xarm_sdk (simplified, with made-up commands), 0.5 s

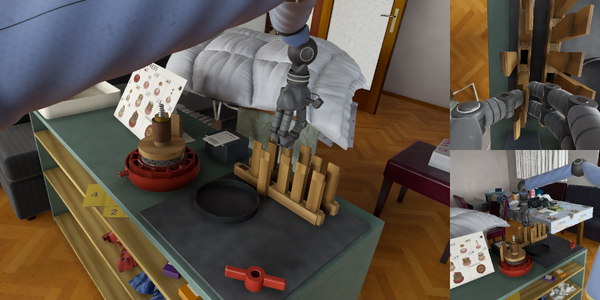R 956 -63 163, 0 0 -100, -100 -4 0, 2, tips 0 -13 176, 15 13 177, -15 12 178. Base. Camera 229 -636 600, 57 68 -47, 78 -62 6
arm.set_servo_cartesian([955.7, -63.3, 163.5, -179.9, 0.1, -87.7])
arm.set_gripper_position(13)
arm.move_thumb(0.0, -12.6, 175.7)
arm.move_index(15.2, 12.7, 177.4)
arm.move_middle(-15.2, 11.8, 177.6)
base.move(0.0, 0.0, 0.0)

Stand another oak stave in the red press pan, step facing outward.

arm.set_servo_cartesian([956.1, -63.1, 263.3, -180.2, 0.0, -88.5])
arm.set_gripper_position(0)
arm.move_thumb(0.0, 16.1, 160.0)
arm.move_index(15.2, -9.2, 167.6)
arm.move_middle(-15.2, -10.0, 166.9)
